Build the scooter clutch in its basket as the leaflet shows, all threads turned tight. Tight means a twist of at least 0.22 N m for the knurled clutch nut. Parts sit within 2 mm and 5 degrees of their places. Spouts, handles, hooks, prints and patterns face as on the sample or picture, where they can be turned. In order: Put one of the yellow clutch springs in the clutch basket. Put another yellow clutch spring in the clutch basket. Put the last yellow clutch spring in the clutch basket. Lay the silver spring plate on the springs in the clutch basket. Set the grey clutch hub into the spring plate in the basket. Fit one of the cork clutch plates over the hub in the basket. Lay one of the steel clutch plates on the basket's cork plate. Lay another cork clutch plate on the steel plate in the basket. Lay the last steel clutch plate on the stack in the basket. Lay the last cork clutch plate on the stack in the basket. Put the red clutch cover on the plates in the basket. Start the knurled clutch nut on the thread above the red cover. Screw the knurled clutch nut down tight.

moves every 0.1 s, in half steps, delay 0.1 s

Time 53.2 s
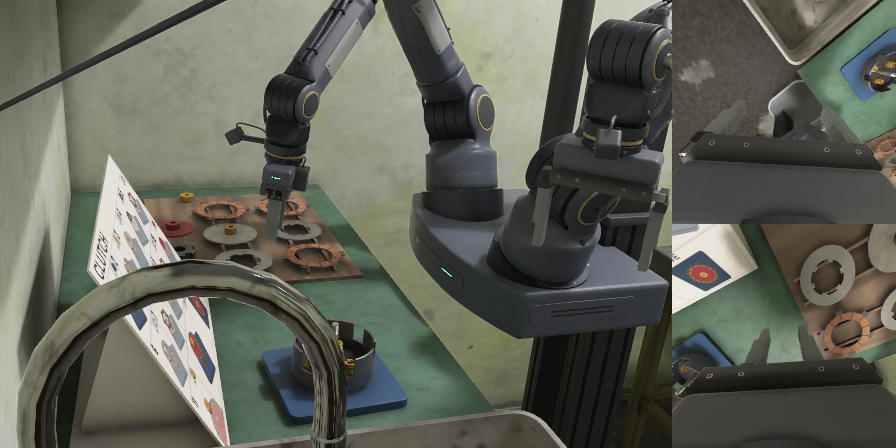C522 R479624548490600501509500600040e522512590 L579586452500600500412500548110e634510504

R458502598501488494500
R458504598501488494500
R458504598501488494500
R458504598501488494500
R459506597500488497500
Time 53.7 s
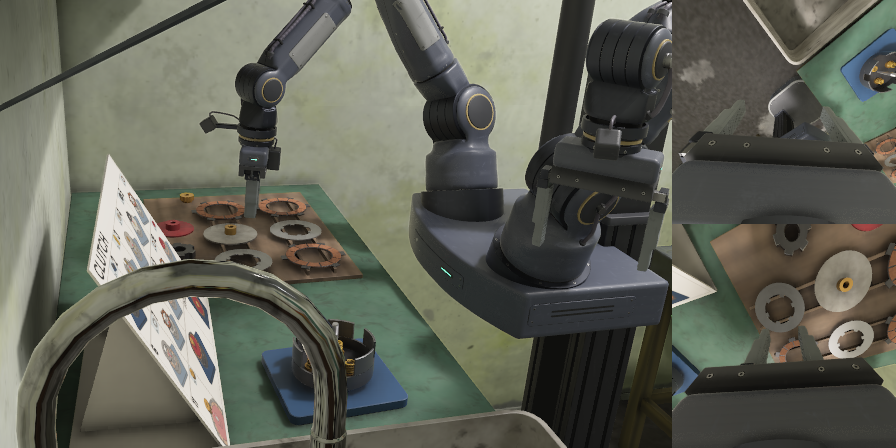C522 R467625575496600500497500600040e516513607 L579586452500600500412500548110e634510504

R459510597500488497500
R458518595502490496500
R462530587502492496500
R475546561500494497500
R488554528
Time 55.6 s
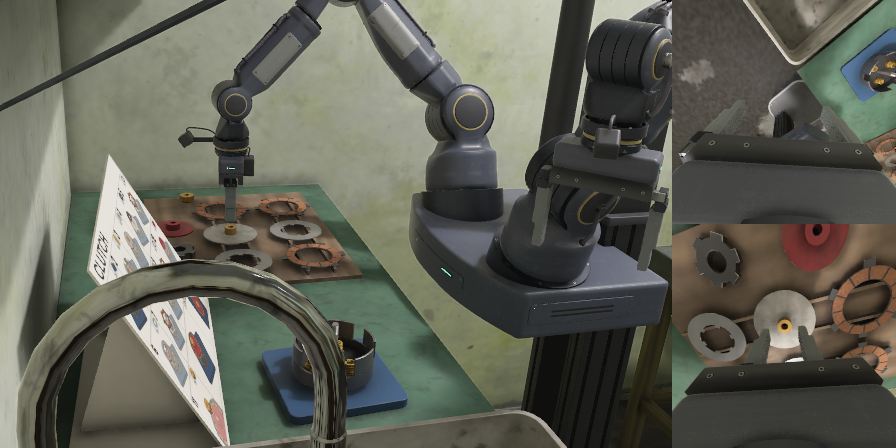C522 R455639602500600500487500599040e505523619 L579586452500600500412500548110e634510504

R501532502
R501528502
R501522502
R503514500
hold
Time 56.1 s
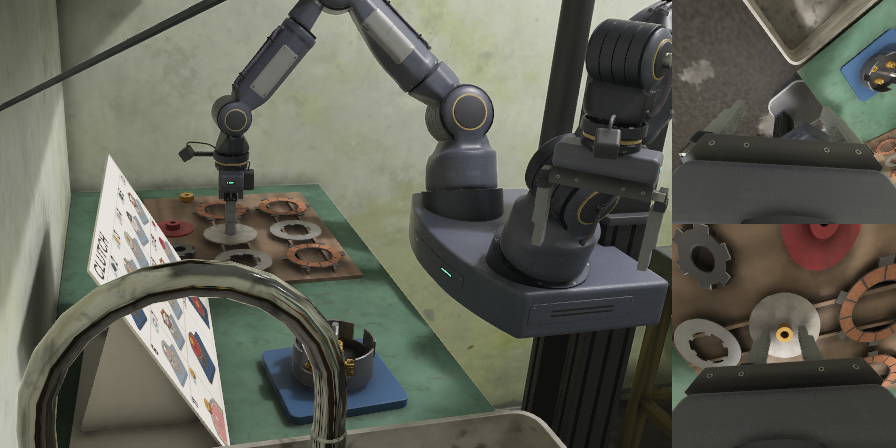C522 R455646602500600500487500599040e501527618 L579586452500600500412500548110e634510504

hold
R500498500500500500460
hold
hold
hold
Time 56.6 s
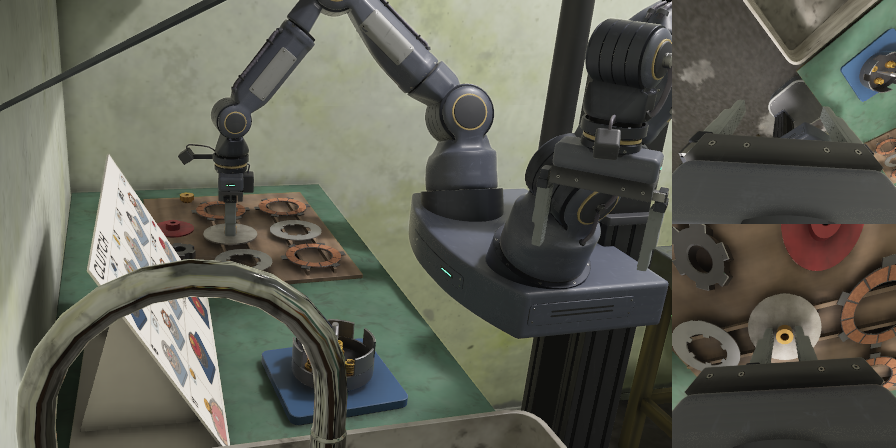C522 R455647602500600500487500599024e501527618 L579586452500600500412500548110e634510504

hold
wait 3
R503482500
R503460498
R507434490500498500500e533466511
R511416477e543460508
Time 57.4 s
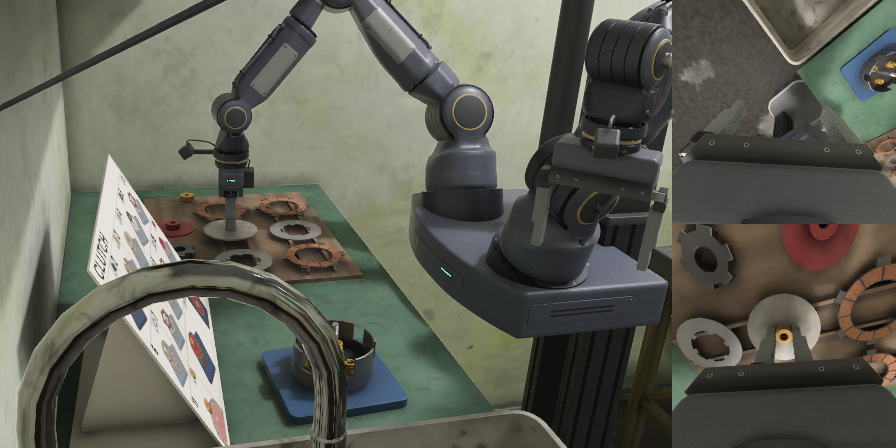C522 R455643601500600500487500599023e503525619 L579586452500600500412500548110e634510504

R522424452500496500500
R533444426500492500500
R539464414500492500500
R541476408500492500500
R544484404500492500500
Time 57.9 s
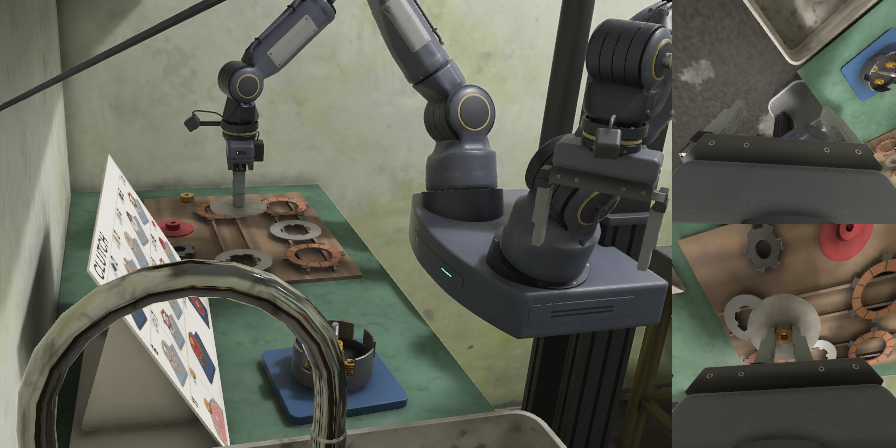C522 R461627586500600500482500598023e513516615 L579586452500600500412500548110e634510504

R542488405500492500500
R541490408499492498500
R542490405497492500500
R543490407498492501500
R544490404500492500500
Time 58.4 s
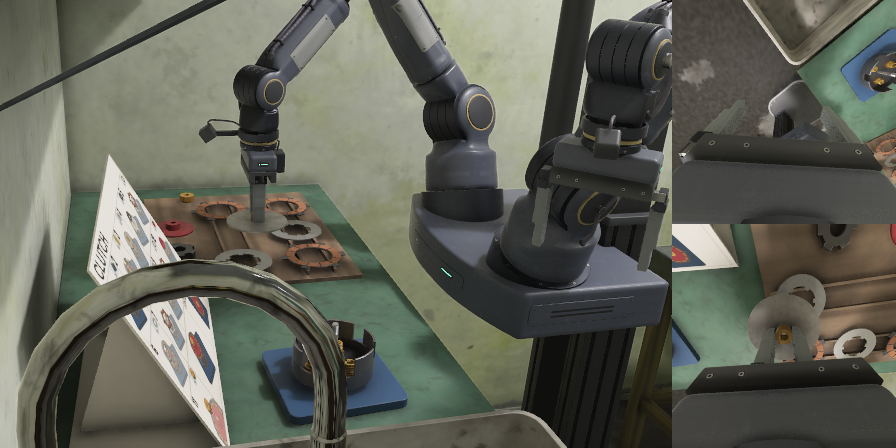C522 R472624560500600500475500597023e515515603 L579586452500600500412500548110e634510504

R540490406500492500500
R540490406498492501500
R543490407498492501500
R542490405500492500500
R540490409500492500500
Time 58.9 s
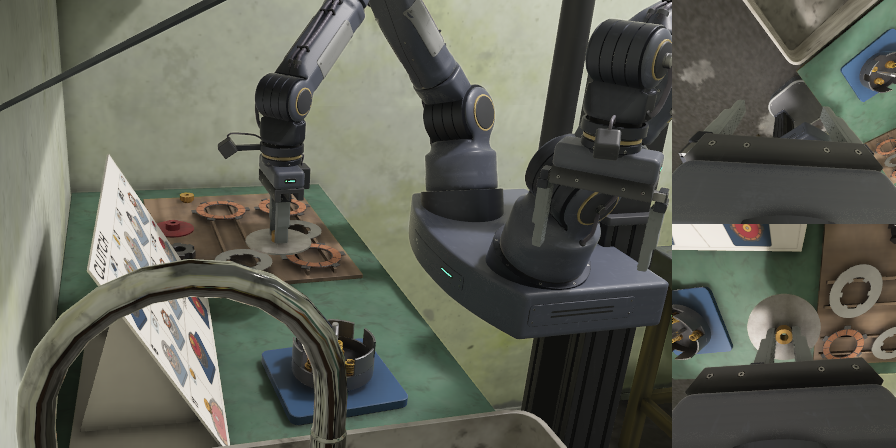C522 R484622533500600500467500595023e517516587 L579586452500600500412500548110e635510504

R543490407497492500500
R541490408497492500500
R542488405500492500500
R541490408500492500500
R543492407498492501500
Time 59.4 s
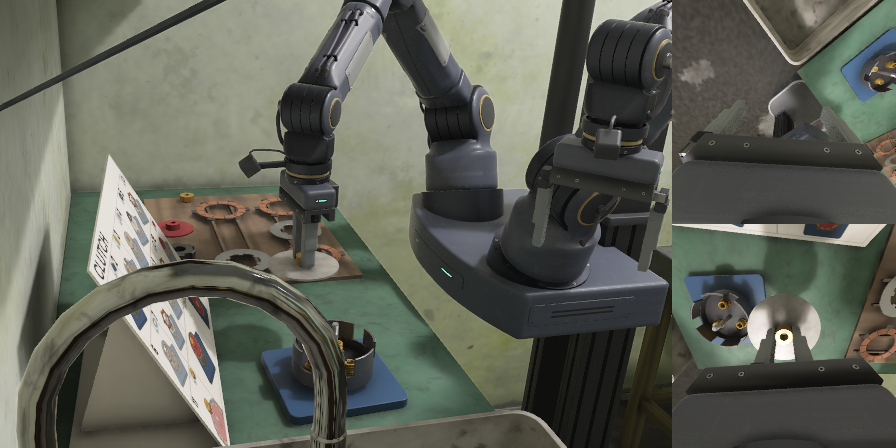C522 R495619507500600500460500592023e520522570 L579586451500600500412500548110e635510504

R541496408498492501500
R541502410500492500500
R530518433
R521532457497498500500
R509528481
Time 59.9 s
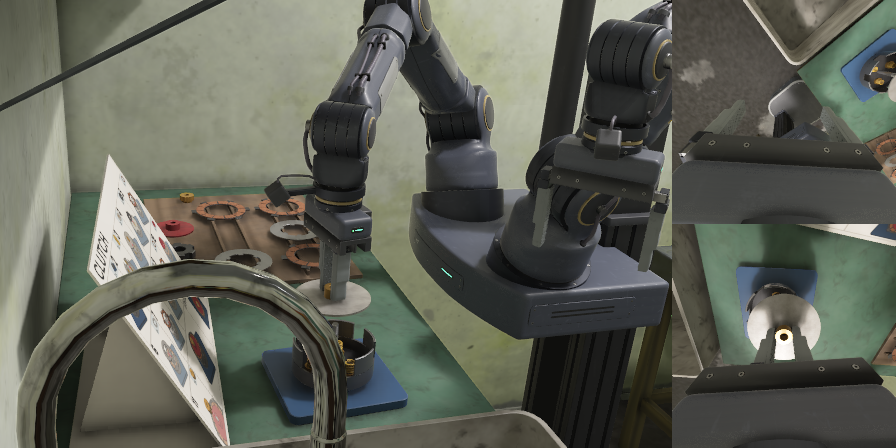C522 R506621482500600501454499589023e526533552 L579587451500600500412500548110e635510504

R502514499
R501504504
hold
hold
hold
hold
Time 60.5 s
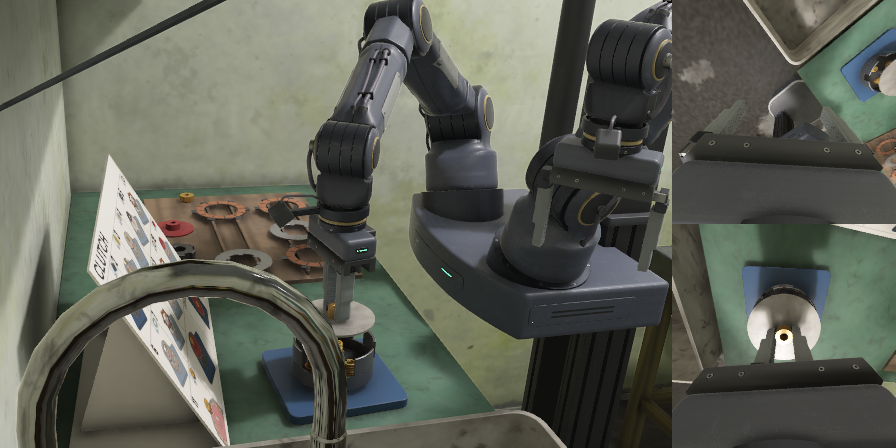C522 R507625480500600500454500589023e526536550 L579586451500600500412500548110e635510504

hold
R501498504
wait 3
R501504502
R501512502
R502520503
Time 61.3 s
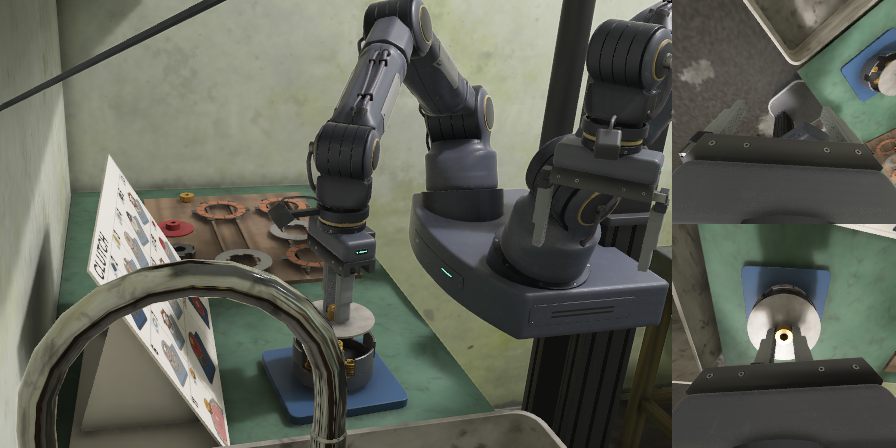C522 R507626480500600500454500589023e526536550 L579586451500600500412500548110e635510504

R501524504
R500526503
R501530502
R501530502
R501530502
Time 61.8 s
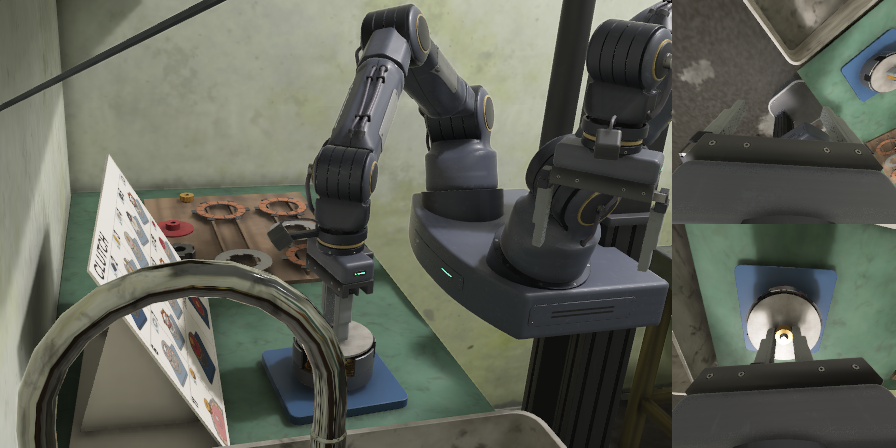C522 R507635480500600500454500589023e525540548 L579586451500600500412500548110e635510504

R502522503
R502516503
hold
R501500502
hold
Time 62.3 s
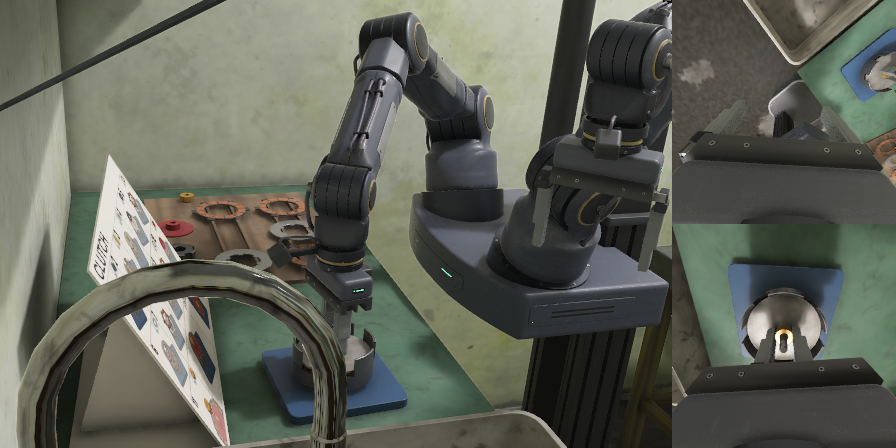C522 R507640480500600500454500589023e524542547 L579586451500600500412500548110e635510504

hold
R501500502500500500511
hold
hold
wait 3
R502486503
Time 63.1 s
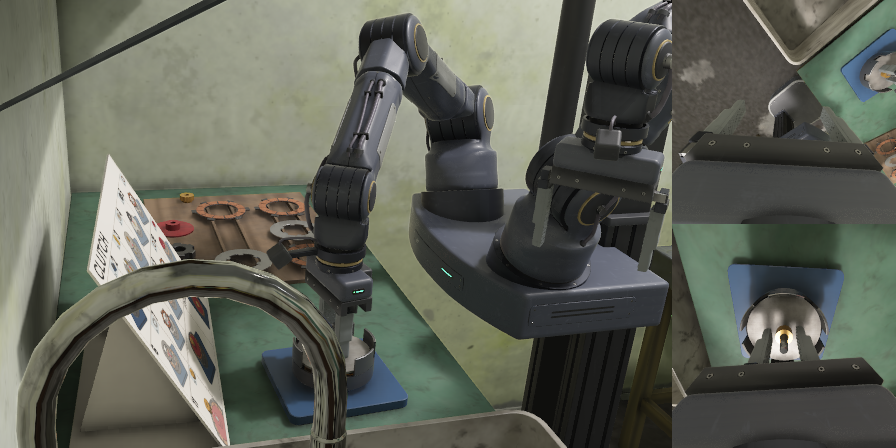C522 R506640480500600500454500589034e524543546 L579587451500600500412500548110e635510504

R502466503
R498440507
R492418513e498462528
R478420534500496500540e489456543
R456452562500492500540e476460552
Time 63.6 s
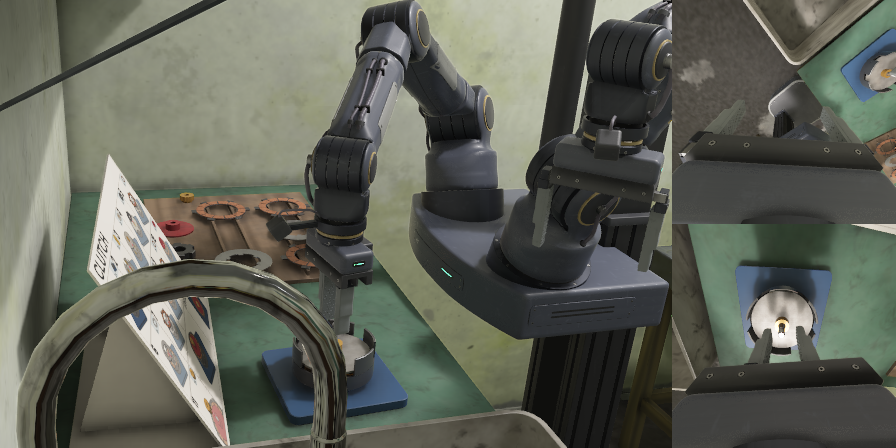C522 R506628481500600500454500589034e525537551 L579586451500600500412500548110e635510504

R441476583500490500540e468464561
R436494589500490500540e463472562
R436502589500490500526e465480560
R436504589501490502500e466484559
R436504589501488502500e468488558
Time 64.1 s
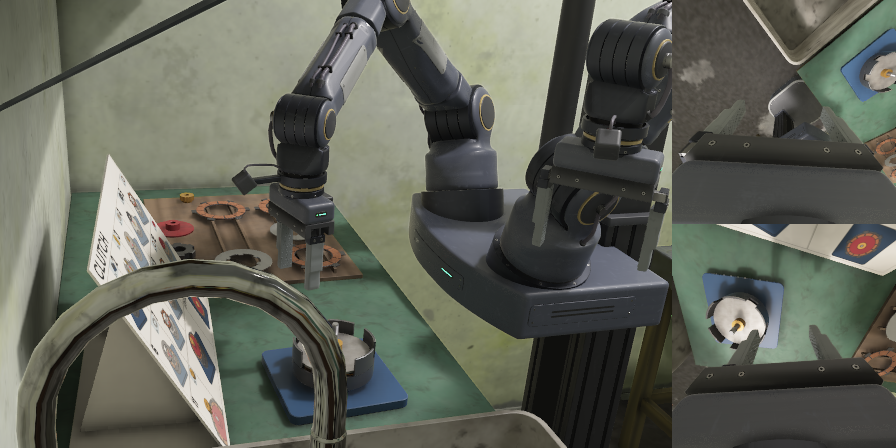C522 R490622502500600499446501584076e516527567 L579586452500600500412500548110e635510504

R438504585500488500500
R438504588500490500500
R438504588500490500500
R438504588500490500500
R438504588501488502500
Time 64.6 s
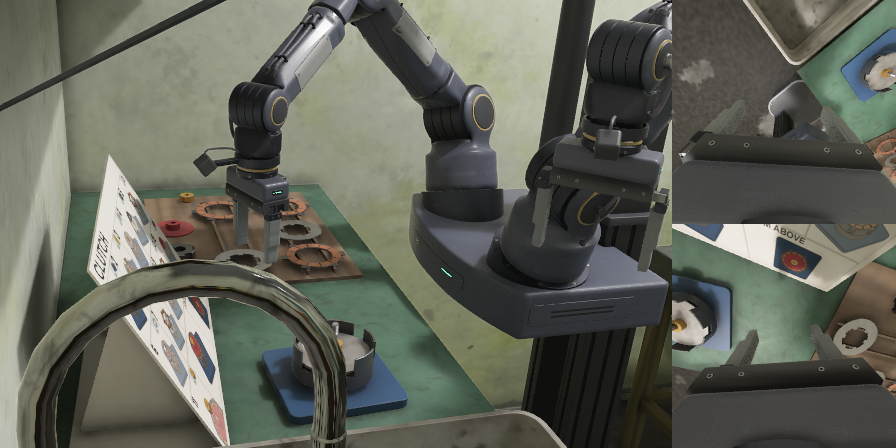C522 R473623525500600500438500578076e508525584 L579587451500600500412500548110e634510504

R439502586501488502500
R438502588500490500500
R437504586500490500500
R438504588500490500500
R439504586501488502500
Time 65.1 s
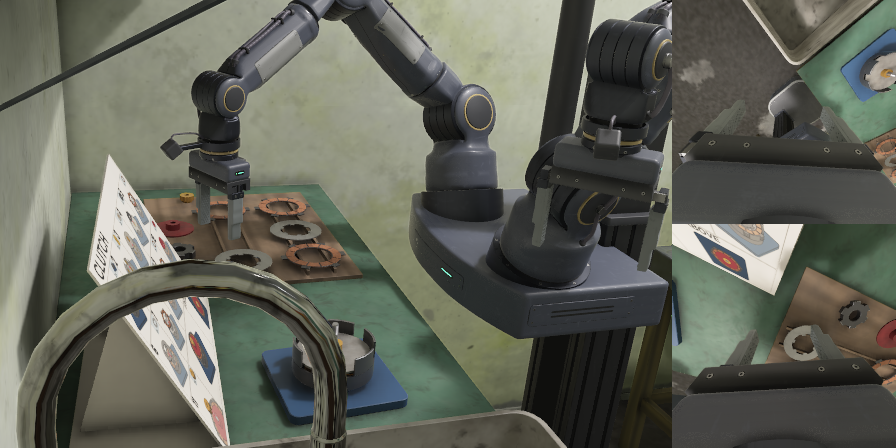C522 R455625549500600500430500571076e502527598 L579586452500600500412500548110e634510504

R439508586501488502500
R438514585500490500500
R440524584500490500500
R451538565501492502500
R471554541
